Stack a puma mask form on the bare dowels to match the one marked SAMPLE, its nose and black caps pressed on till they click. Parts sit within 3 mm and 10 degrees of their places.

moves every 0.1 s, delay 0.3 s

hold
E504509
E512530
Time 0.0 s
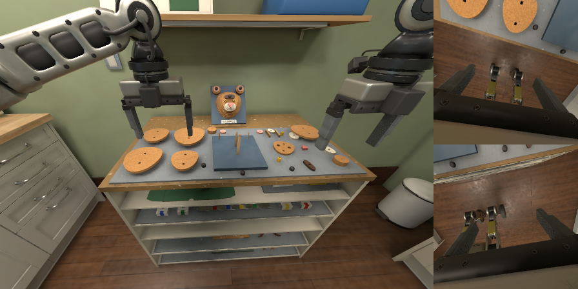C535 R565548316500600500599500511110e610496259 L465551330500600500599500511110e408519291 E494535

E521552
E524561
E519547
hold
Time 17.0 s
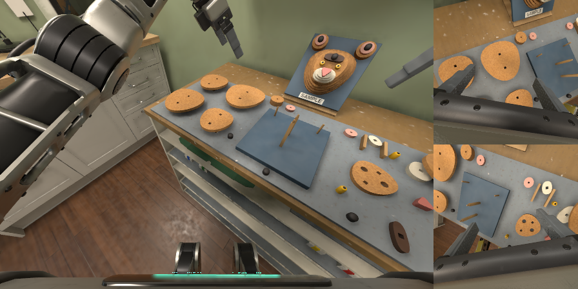C550 R595543319475592529596528495110e624514236 L508541377551584517532500405110e450525308 E500550

R503513524510496508500e503536513
R496513528510494507500e501536519
R489513531510492506500e498533525
R482511534510490505500e495527528
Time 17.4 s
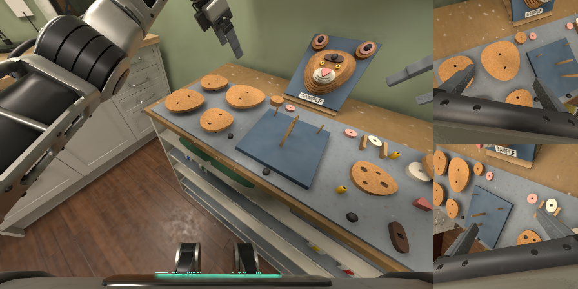C550 R599548328461583540591540505110e626530239 L508541377551584517532500405110e450525309 E500550

R474508535510489503500e492523533
R467506535509488502500e489519536
R461504533507486500500e486512540
R457503529506485499500e485504539
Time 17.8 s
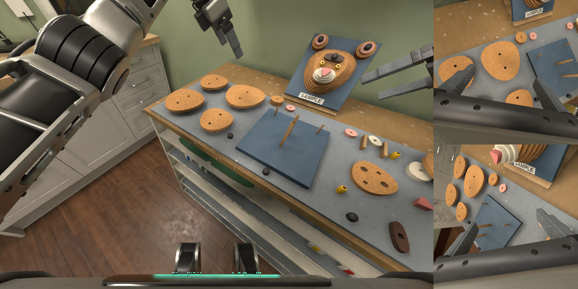C550 R591552342449573545586545524110e624542252 L508541377551584517532500405110e450525308 E500550

R454501524504484497500e483499538
R454500519502484495500e482492537
R456500514501484493500e482486534
R460500509499485491500e482481530
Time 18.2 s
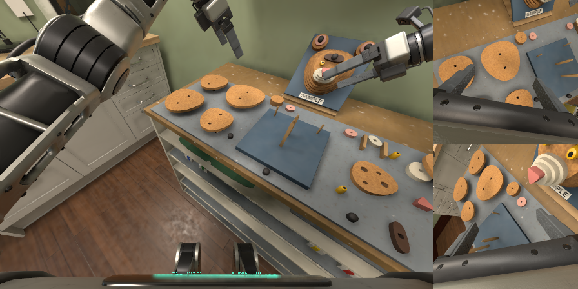C550 R573554355440570538578541547110e617545269 L508541377551584517532500405110e450525308 E500550

R466499506498486490500e482476527
R472498503498487489500e482475524
R478498501498488488500e482474520 Le500500500
R483497500498490487500e483474516
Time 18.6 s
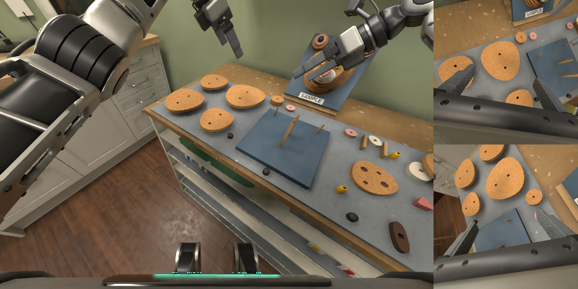C550 R557554359441577526571533562110e611540280 L508541377551584517532500405110e450525308 E500550

R488495500499492487500e484472513
R493493500499493487500e484472511
R498492500499494487500e485474508
R501492500499495488500e486474505
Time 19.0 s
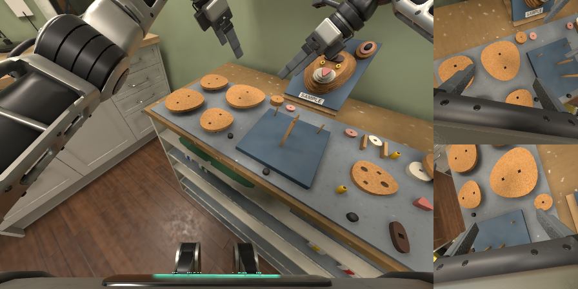C550 R547552360455588513564521574110e602525290 L508541377551584517532500405110e450525308 E500550

R503491500499497489500e487475503
R504489500499498489500e487477502
R505489500500498490500e489480501
R506490500500499492500e491482499
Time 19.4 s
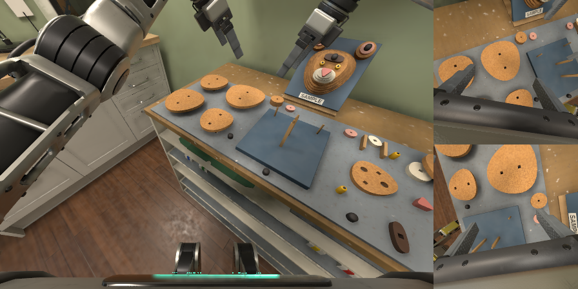C550 R547549360469595509562512578110e597517293 L508541377551584517532500405110e450525308 E500550

R506492500500500493500e493486499
R505492500501500494500e494489500
R504494500501500496500e496491499
R503496500500500497500
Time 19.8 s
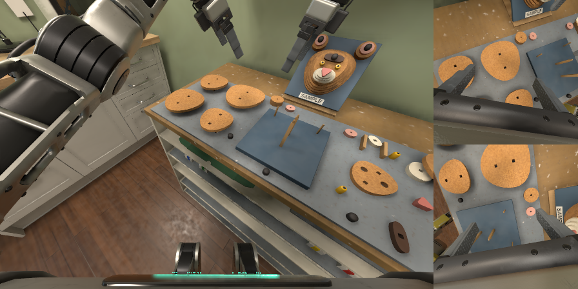C550 R550545360484598508561503579110e591507293 L508541377551584517532500405110e450525308 E500550

hold
hold
R498506504500498500500 L500507500
R496513509501495501494 L500517500
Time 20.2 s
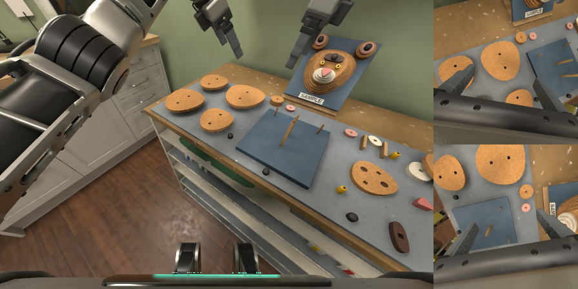C550 R551543360488599509561500579110e590504292 L508541377551584517532500405110e450525308 E500550

R492525517501491501500 L500530501
R490536523501488502500 L500538501500500500494
R487544527501485502500 L500545501
R486546529501484502500e473525520 L500548501
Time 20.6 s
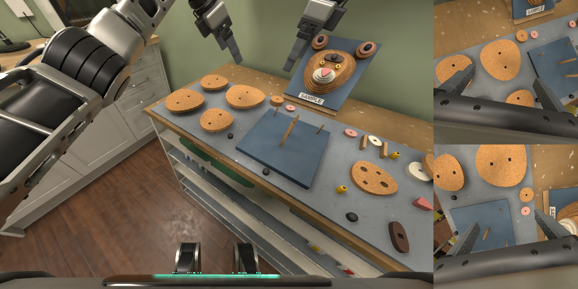C550 R549548364487599509555500583104e588507295 L508548377551584517532500405110e448531309 E500550

R486544528501485502500e468524519 L501546500501500499500
R488540525502487502500 L500541500
R492532517502491502500 L500532500500500500500
R495522510501495501500 L500523500
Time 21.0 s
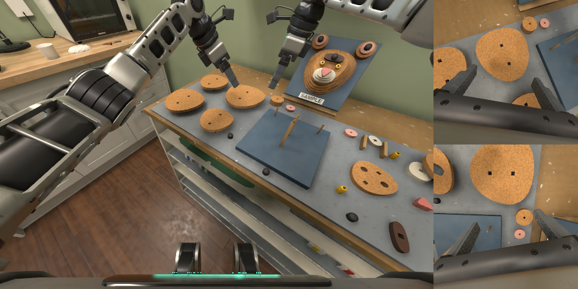C550 R543567375482598506535501594104e576518304 L508568377552584518532500405104e445545308 E500550

R498512505 L501513499
R499506502 L500507500
hold
hold
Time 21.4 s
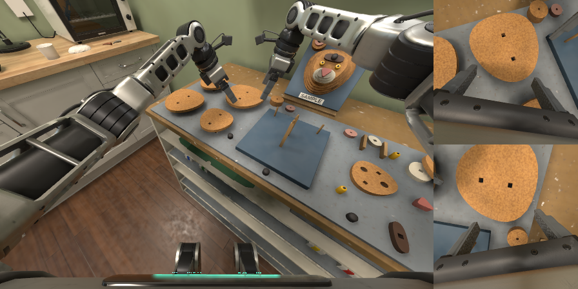C550 R541578380480598505526500597104e568525307 L508579377552584518532500405104e444551307 E500550

R500500500
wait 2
R500501500 L500501500
R500503500 L500503499
R500508499 L499507499500501500500
R500511499 L499510500
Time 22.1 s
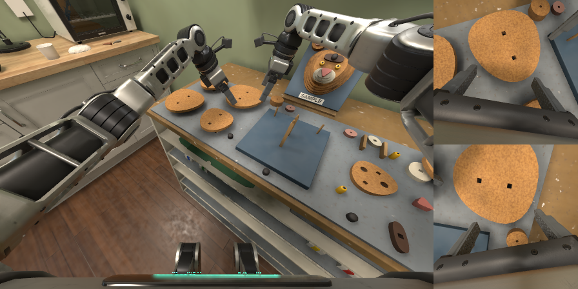C550 R541579381480598506526500597104e569526307 L508580377552584518532500405104e444552307 E500550

R500512500 L500512500
R499511500 L501511500
R497508500 L503508501
R496504501 L505504501
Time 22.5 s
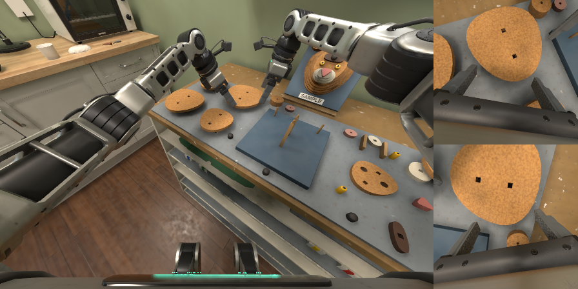C550 R541582380480598506526500596104e569528307 L508583377552584517531500405104e444554306 E500550

R495501500 L506501501
R494500499 L505500501500500500497
R493500499500499501497 L505500501500500500508
L506499500
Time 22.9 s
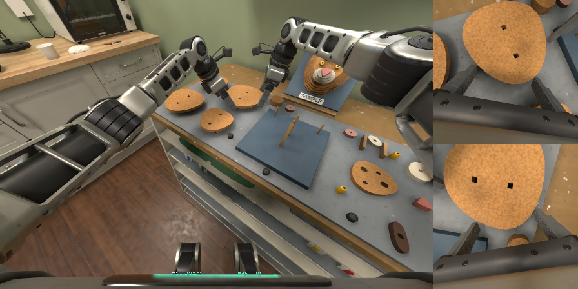C550 R540585381480598506527500596104e569529308 L509586377552584517532500405104e446554306 E500550

R493496498499498501496 L506495500
R493491497499498501514 L506490499
R494483494 L507482495500501499500
R498476489500499502496 L509475490500501500500
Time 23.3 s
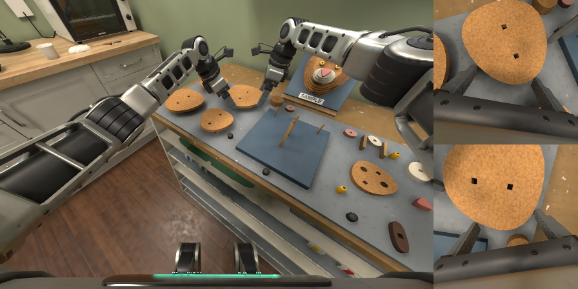C550 R540585381481598506528499596103e568528308 L509586377550585517532500405104e446553306 E500550

R503472479e531479488 L512470480500501502500
R506471469e540477482 L517469470499501504500
R509471462e543480477 L520470463498501505500
R511473459e541484475 L522471460498501505500
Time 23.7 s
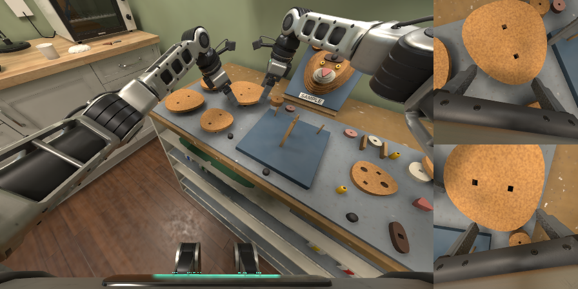C550 R541577378482598506528499596105e576522305 L510578374549585517532500405104e446551307 E500550

R512476456e539487472 L522475457498501506500
R512479454 L522478455498502506500e511491501
R513481454 L523480455497502506500e514489500
R514483454 L523482454497501506500e515484501
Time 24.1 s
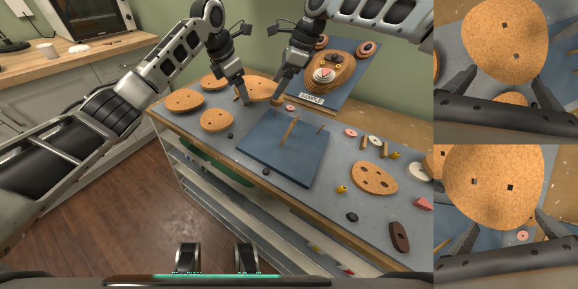C550 R547566363482598507528499596105e594515294 L517566359541590514533500405104e447548307 E500550

R514487453 L524485453498501506500e512477502
R514490452 L524489453498501506500e509474501
R513494454 L523494455497502506500e510471500
R511499458e512505481 L521498459497502505500e510471499
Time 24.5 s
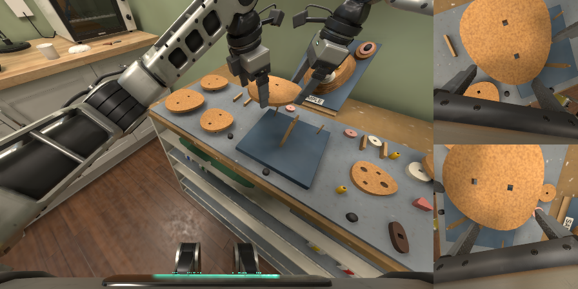C550 R555558344481598507528499596105e609513279 L525558340530595511532501405104e452541308 E500550

R507504469499498502497e514511477 L516503470498501503500e508479499
R503506481 L511505481499501501500e507490499
R499506490e504506493 L508505491
R496504496 L505504496
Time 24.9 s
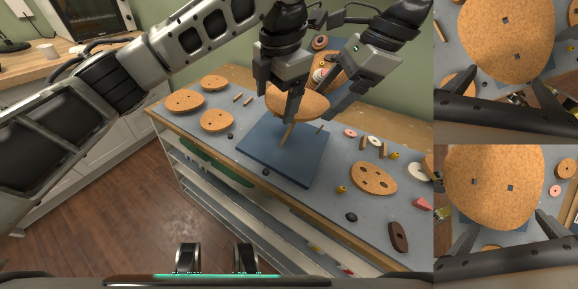C550 R563558326482598506528499596106e618517266 L532557322520598508532501405104e455531308 E500550

R495503498
hold
hold
R495500499499497501500 L505500499
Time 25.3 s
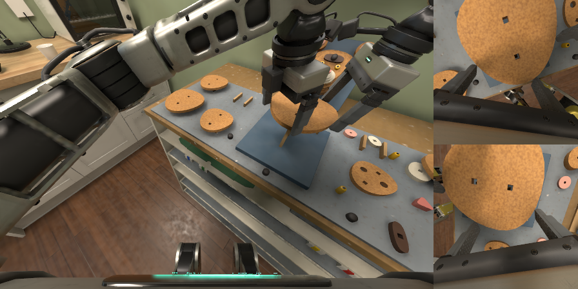C550 R564559323481598507528499596105e619518264 L533559319518598507532501405104e456531308 E500550

R495500499499497500500 L505501499500501497500
R495502498499497500500 L504503498500500496500
R495503498499497500500 L504504498
R495506498 L504506498500501497500
R495507499 L504508499
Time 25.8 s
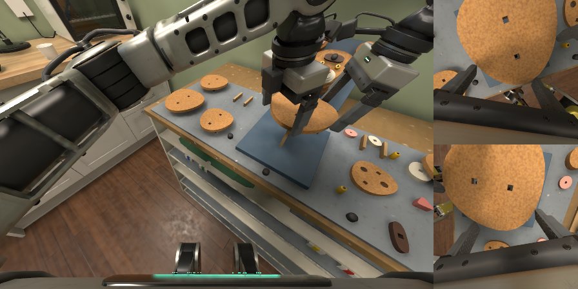C550 R564559323483598506528499596105e619518265 L533560319519598507533500406104e456532308 E500550

R495508499 L505508500500501498500
R495508499 L505508499
R495509498500498502500 L505507499
R495509498 L504507499
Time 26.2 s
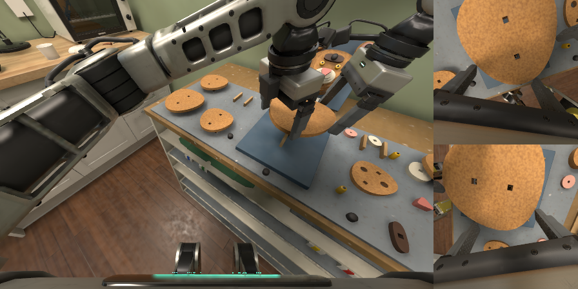C550 R564562323484599505527500596105e619519265 L533563318520598506534499406104e455534308 E500550

R495509499 L504508499
R495511499 L505511500
R495516499 L505516500
R495522499 L505520499
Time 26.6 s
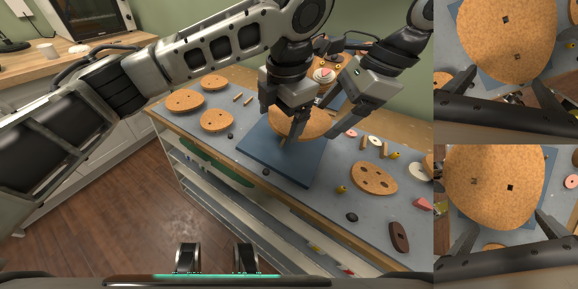C550 R564565322484598505527499596105e619520265 L533566318520598506534499406104e454535308 E500550

R495527498 L504525499e496511500
R495529498 L505528499
R495526499 L505526499
R495521499e499502503 L505520499
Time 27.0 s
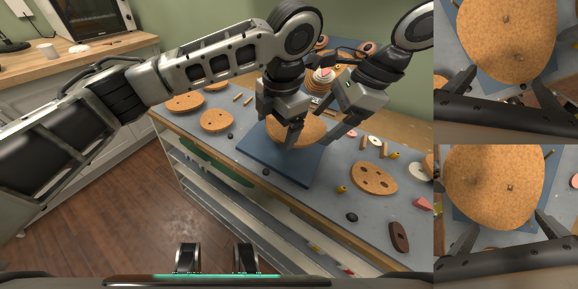C550 R564573323484599505526499596105e620523265 L533574318520598506534499406104e453540308 E500550

R495513498 L505512499
R495506498 L504505499
L505502499
R495501499
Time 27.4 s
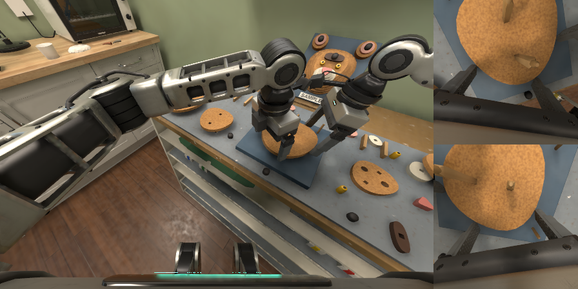C550 R564583323484599505526499596105e620525265 L533584318520598506534499406104e452544308 E500550

hold
hold
R501500499500498502505 L499500499500501498506
R506499500 L494499498
R507493501 L493496499
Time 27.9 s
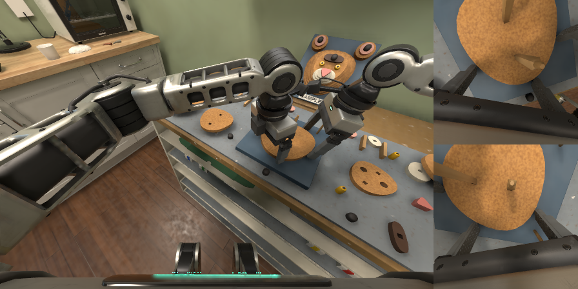C550 R564585323484599505526499596105e620525265 L533585318520598507534500406104e452545308 E500550

R503484500 L496491500
R500471500 L493487504500501499500
R499461501 L486485509500502500500
R492458505500500501500 L475488517500502500500
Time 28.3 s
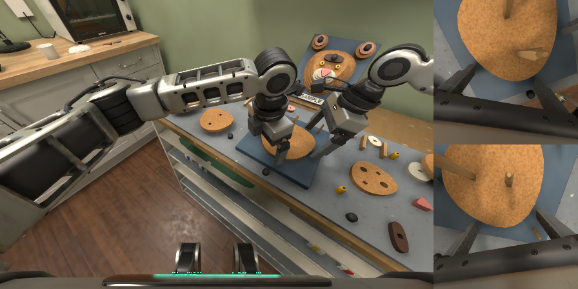C550 R566583323482598505525500597110e621525263 L531584318522597507533499406110e449545308 E500550

R483461510500500502500e490483515 L466492523500502500500
R469469518501499505500e484482524 L459495528500503500500
R457476526502499507488e479484531 L455497530500504501494
R449483531502499508500e474485535 L453498531500504501500
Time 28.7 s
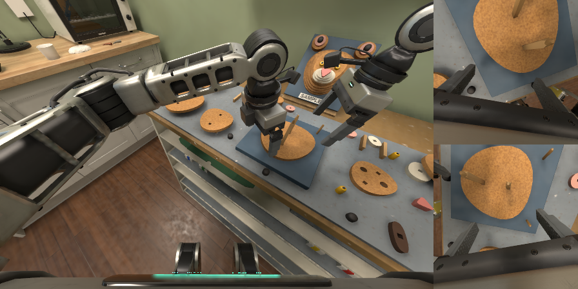C550 R564569323481598505525499597110e620522265 L525579322522597507531499405110e444543309 E500550

R446489533502499509500 L453499531500503501500
R445496533502499510500 L452500531500503501500
R445502533502499510500 L453499532500503500500
R445507534503499510500e466504532 L453499532500503500500
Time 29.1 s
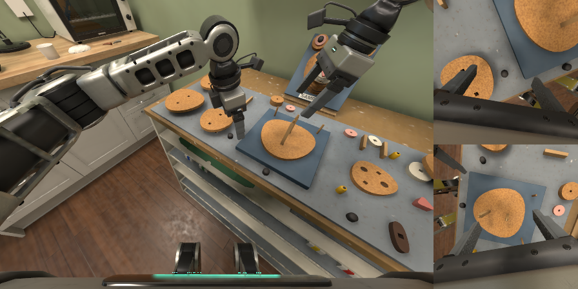C550 R544556335471595507523500597098e607513281 L504577336522597505526499403104e426542307 E500550

R445510534503499510500e464507530 L453499531500503501500
R446513533503499510500e463512528 L453498531500504501500
R447516533503499509500e460515526 L453498531500504501500
R448522532503499509500e459519523 L453499531501503501500
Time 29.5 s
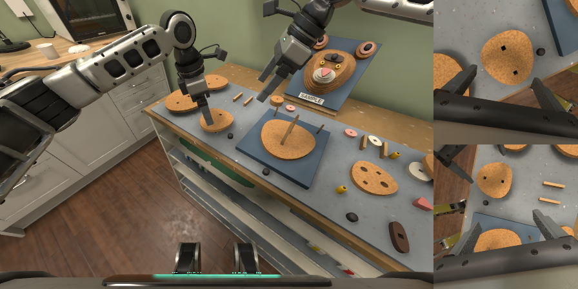C550 R521558350457590509521500598098e592515295 L483577350522598504521499402104e416542304 E500550

R450527531502500509500 L455499530501503500500
R454530529502500508500 L458500528501503500500
R458530526503499508500 L463502525501503501500
R468526520502500506500 L473503518
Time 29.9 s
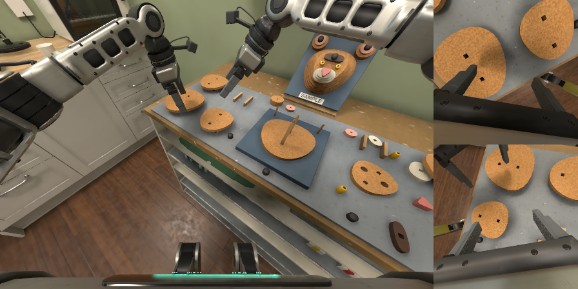C550 R497565363446583510519501598098e574523306 L463576363521598503516499401104e412539303 E500550

R481522513501500504500 L484505511500501501500
R491514507 L493505506
R498508503 L498504502
L500503500
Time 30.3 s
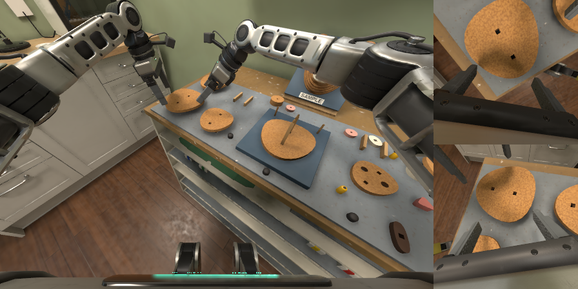C550 R481576373438577511519501598098e558533309 L449577372521598502512500401104e414537304 E500550

R501501500
hold
hold
R501502500 L500501500
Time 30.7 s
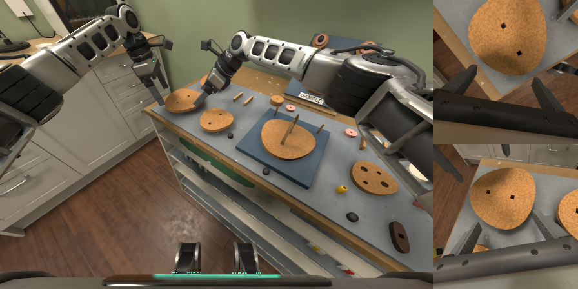C550 R480579374437576512518500598098e557535309 L447578373521598502512500401104e415537304 E500550

R501504500501501500500 L500503500
R501508501 L501507500
R501511501 L501510500
R500512500 L501512500
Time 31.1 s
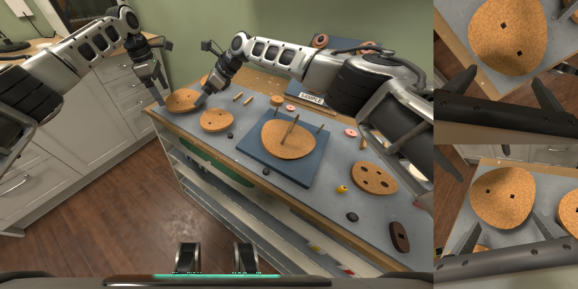C550 R480580374437576512519500598098e558535309 L448579373521598502512500401104e414538304 E500550

R498511500 L501511500
R496508500 L503508500
R495504501 L505504500
R495501501e493496501 L506501500
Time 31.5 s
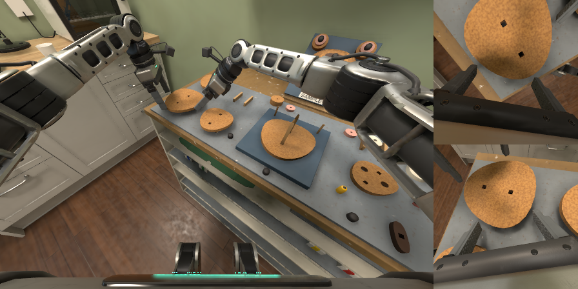C550 R480585374437576513519500598098e557538309 L448584373521598502512500401104e414540304 E500550

R494500499e493496502 L506500501
R494499499500500500500 L507500500
hold
R494495498 L506495500
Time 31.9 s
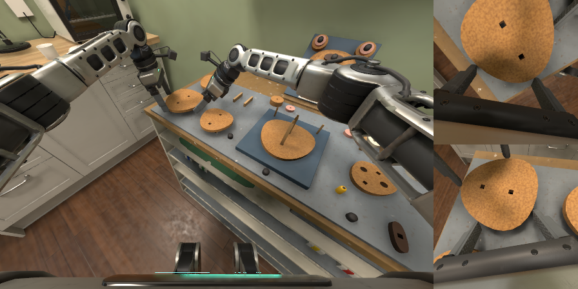C550 R479587375437577513520499598099e555538309 L449586374520598502513500401105e415541304 E500550

R495489498 L507490499
R501481494500499500500 L513481496
R508475490500499499500 L520475491
R520474483499499497500 L531473484
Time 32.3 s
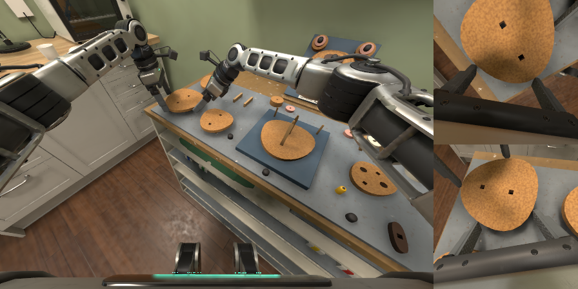C550 R479586375438577513520499598099e555538309 L449584374519598502513500401105e415541304 E500550

R530475476498499495500 L541475478e500493500
R536476473498499494500e541475489 L547476474e502492503
R538476471498499494500e539476486 L549477473
R539478471498499494500e537477483 L550479472
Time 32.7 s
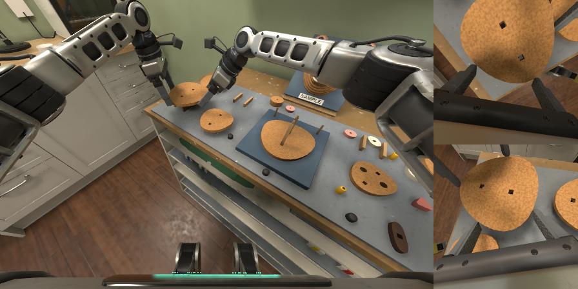C550 R489575369443581513521499598099e568529308 L459573368519598503513500401105e415537305 E500550

R540481470498498494500 L551482471
R541484470498498494500 L552483471
R541486469498498494500 L552485471
R541486469497498494500 L552486471
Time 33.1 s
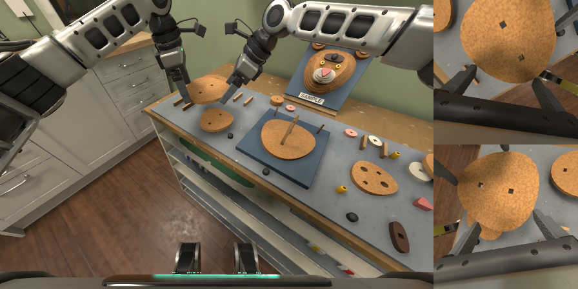C550 R508565357452587512521498598099e586518300 L478565356519598503514500401105e420534306 E500550

R541486469497498493500e528490475 L552487471
R541488469498498493500e527491473 L552488471
R541490469498498494500e527495471 L553490470
R542493469497498494500 L553493470
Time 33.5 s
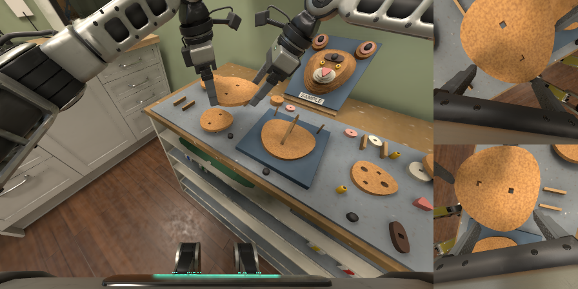C550 R528560345462592510521499598099e600515289 L498559344519598502513500401105e430531309 E500550

R542496469497498494500 L553496470
R540498470498498494500 L552498471e534494497
R537500471498498494500 L549499473
R527503478498498496500 L538502479
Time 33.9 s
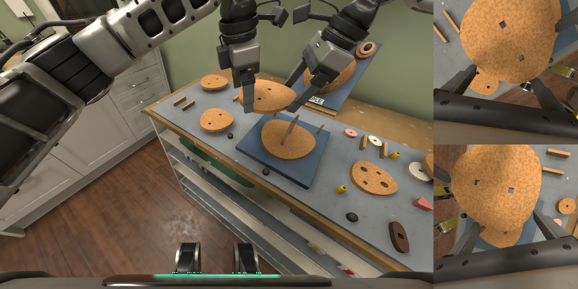C550 R548557333473596507522499598099e611514276 L518556332518598502513500401105e444529309 E500550

R515506485498497498500e508503487 L526505487
R504506492 L515506494
R498504496 L509505497
R495503498
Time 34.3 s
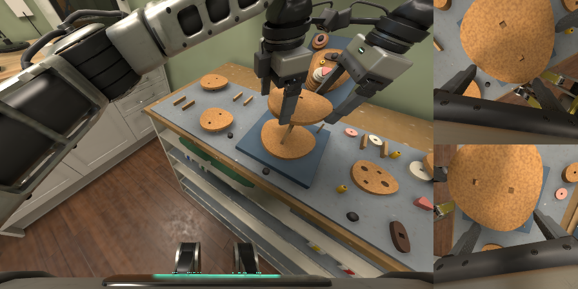C550 R562558324481598506522499598099e618517267 L532557324518598502513500401105e455527308 E500550

hold
R494500498
hold
hold
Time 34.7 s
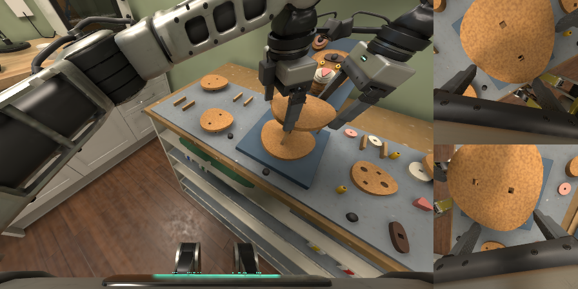C550 R563559324482598505522499598099e618518266 L533559323518598502513500401105e456528308 E500550

hold
L506499499
R495501497 L506500498
R495502496 L507501498
R495505497499497503500 L506504498
R494507498 L506506499
R494508498 L506508499
R494509498 L506508499
